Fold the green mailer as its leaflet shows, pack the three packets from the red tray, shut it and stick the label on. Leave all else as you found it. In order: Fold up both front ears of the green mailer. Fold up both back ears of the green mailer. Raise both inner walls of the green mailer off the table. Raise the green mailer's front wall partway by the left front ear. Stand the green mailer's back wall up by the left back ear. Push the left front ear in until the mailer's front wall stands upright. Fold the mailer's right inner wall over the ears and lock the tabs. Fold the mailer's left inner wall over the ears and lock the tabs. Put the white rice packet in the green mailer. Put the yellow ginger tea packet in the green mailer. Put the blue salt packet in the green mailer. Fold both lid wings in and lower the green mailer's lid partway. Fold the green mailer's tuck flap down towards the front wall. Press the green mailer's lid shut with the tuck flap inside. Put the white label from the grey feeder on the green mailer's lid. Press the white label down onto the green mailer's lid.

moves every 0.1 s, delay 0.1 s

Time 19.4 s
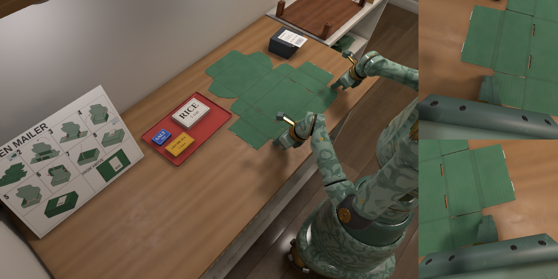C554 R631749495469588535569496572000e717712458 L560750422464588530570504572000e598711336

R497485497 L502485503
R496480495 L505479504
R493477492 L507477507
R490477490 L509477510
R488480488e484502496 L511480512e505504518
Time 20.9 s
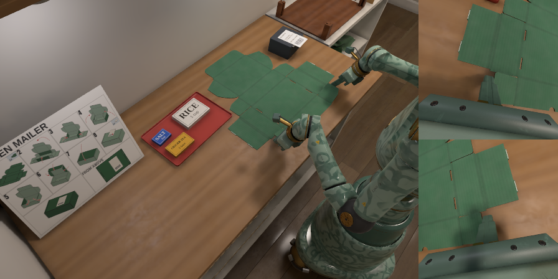C554 R630746494459588525569512572000e720711458 L561746423474588540568488572000e598710334

R487480486 L514479513
R482482482 L518482518
R479487479 L520487521
R478491477498500501500 L521490523502501499500
R478495477497500503500 L522495523503501497500
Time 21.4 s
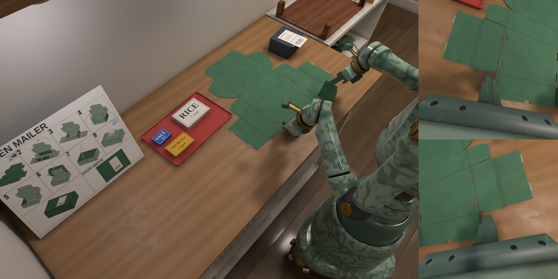C554 R622736485457587523569514571000e712713455 L569737431475588541568486572000e601713342

R480502479497500503500 L520502520503500497500
R483509481498500502500 L518508518502500498500
R486515485498500502500 L515515515502500498500
R488520487 L512520512e501500500
R492520491499499502500 L509520508502500499500
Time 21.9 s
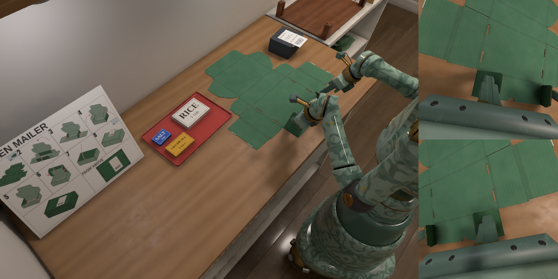C554 R612742475454586520568520570000e705714449 L580742442479587545568480571000e606714349

R495517495498499502500 L505518505502500498500
R498512497 L502513502
R500508499 L501508500
R500505500 L501504500
R500503500 L501503500
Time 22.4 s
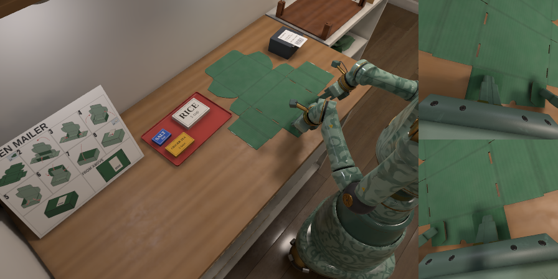C554 R610747473452586518567523570000e706714449 L581748443480586547567477570000e606714348

hold
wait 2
R500500500 L501500500
R498483499 L501483502
R496463501e485500500 L499463504
R495454509e479498504 L491454505
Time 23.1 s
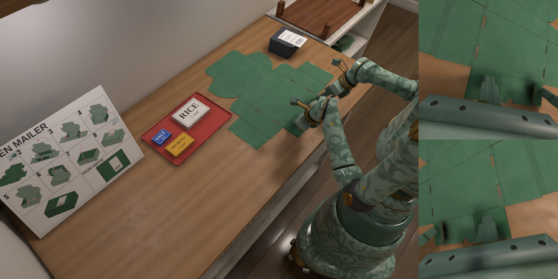C554 R610742473452586518567523570000e705714449 L581743444480586547567477570000e606714349

R493459519e475495509 L480458506499500501500
R487473531502500498500e473492517 L468473510498500502500
R483489539503501497500 L460490515497500503500
R480502542504501496500 L457502519496500504500
R479510541504500496500 L458509520496500504500
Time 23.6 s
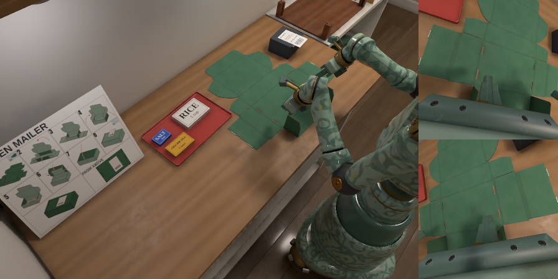C554 R603729488455587521568519571000e692711456 L566729450478587544568482571000e600712362

R479513541505500496500 L458513520496500504500
R478513541505500496500 L458513520496500505500
R478513541505500496500 L458513519496500505500
R479513540505500497500 L458513519496500505500
R479512540505500497500 L458513519496499505500
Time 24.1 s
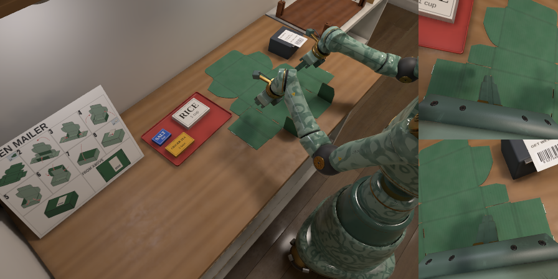C554 R591736510463589528569507572000e679702469 L543737461471589536569493572000e587703374

R481511536505500497500 L462511518497500505500
R488506523503500498500 L476506511498500503500
R496502509 L491502504
hold
hold
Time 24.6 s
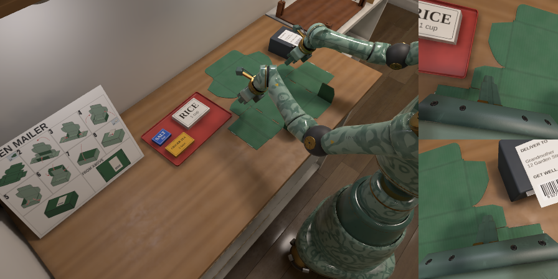C554 R584741523466589532569501572000e669692476 L530741467467589532569500572000e579694385

hold
hold
R500510501 L502510500
R501519501 L503519500
R500518500 L502519500
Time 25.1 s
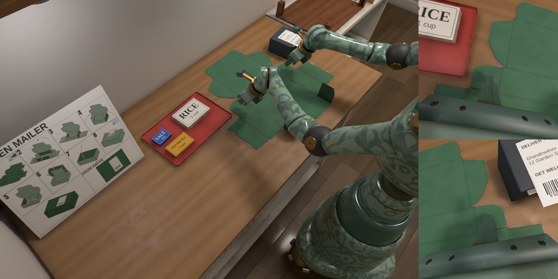C554 R584744523466589532569500572000e669692476 L531744467467589532569500572000e580694385

R500513500 L501513499
R500508499 L501508499
R501503499 L501504499
R503501498 L502501498
R505501496 L505500496
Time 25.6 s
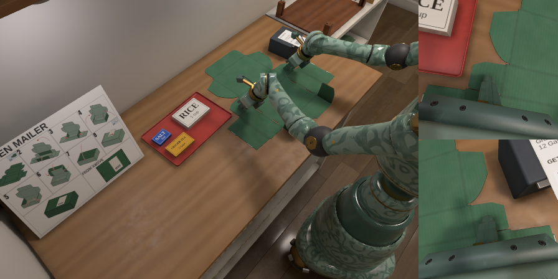C554 R584749523466588532569501572000e668692475 L531750467467589532569500572000e580695385

R508501492 L508500492
R512501489 L511500489e502510485
R514501488 L513500488
R514501488e517511497 L513500488
R511501489 L511500489
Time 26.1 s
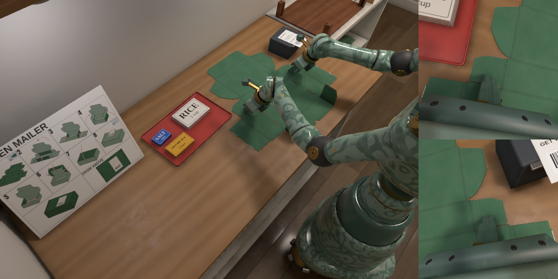C554 R590749518466588532569501572000e674697473 L536750462467588532569500572000e582699379

R509500492 L508499492
R505496495 L505496496
R502490499 L501490499
R502479503 L497479497
R506471508501500499500 L493471494500500501500
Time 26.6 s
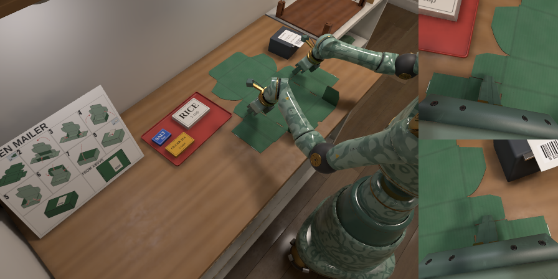C554 R593746515466588532569501572000e679700472 L539746459467589532569500572000e584702375

R512473516 L485474487499500501500
R517481524501500499500 L477481481498500501500
R520486528501500499500 L473485479498500501500
R519488526501500499500 L475488480499500501500
R513492516501500499500 L484492487
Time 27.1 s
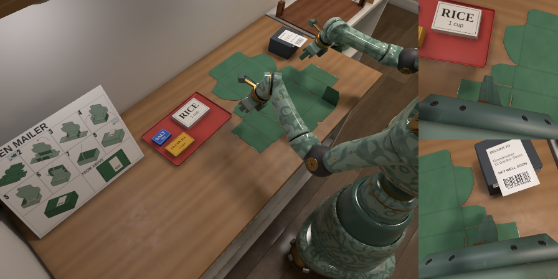C554 R601735527467588534569498572000e682699477 L528735451465589531569502572000e579700371

R506497506 L494497494
L499499498499500501500
L500500500
hold
hold
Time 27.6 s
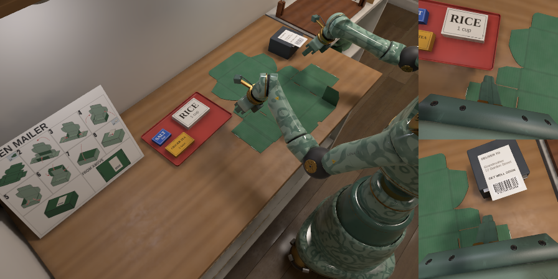C554 R603733529468588534569497572000e684698479 L525734449464588530569504572000e577699369

hold
R500499500
hold
hold
R500499499
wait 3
R494520497 L500520507
R489538494500501500500 L500538513500501500500
R492536495 L500536511
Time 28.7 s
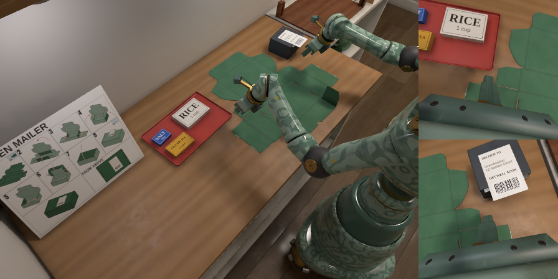C554 R602736529468588534569497572000e683698479 L526737450464588530569504572000e577699370

R497525498 L501525504
R500515498 L502514500
R500507498 L502508500
R498503498 L502504502
R497502497 L503501503
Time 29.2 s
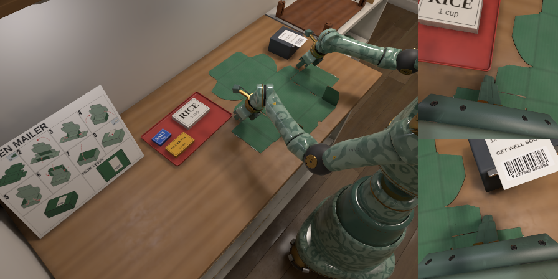C554 R599749527468588535570497571000e681699476 L526750453464588530570504571000e579699372

R496500496 L504499504
R497498496 L504499504
R498495497 L503495503
R498491497 L503491502
R497484496 L504485503
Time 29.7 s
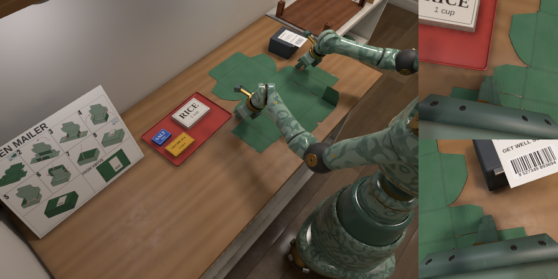C554 R598748526469588535570496571000e680699476 L527749454464588530570504572000e579699373

R496479495e499498502 L505480505e497498501
R493477492e496497502 L508477507
R490477490 L510476510
R488480488 L512479512
R490486490 L509485510501500499500
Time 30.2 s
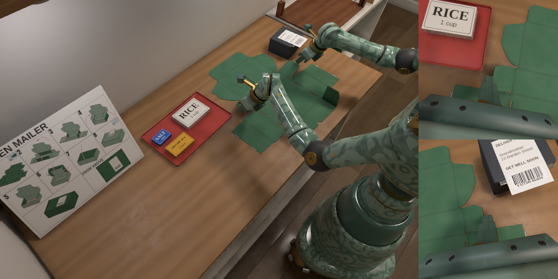C554 R596738524469588535570496571000e679698476 L530739457464588530570504571000e579698375

R505499506498500501500 L494499494502500498500
R520513521497500503500 L480513480504500497500
R518528518496500505500 L482528482504500496500
R508535507496500505500 L493535492505501495500
R499524498495500505500 L502524501505500495500
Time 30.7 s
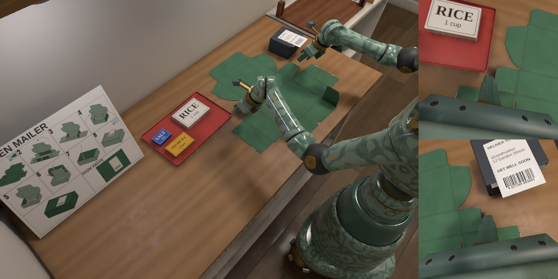C554 R599742527465588531570502571000e682698478 L526742453468589533570498572000e577699371

R494506493495500505500 L507506506505500496500
R493492492496500504500 L508492507505500496500
R493485492497500504500 L508486507504500497500
R490481490 L510481510502500498500
R487480486 L514480514
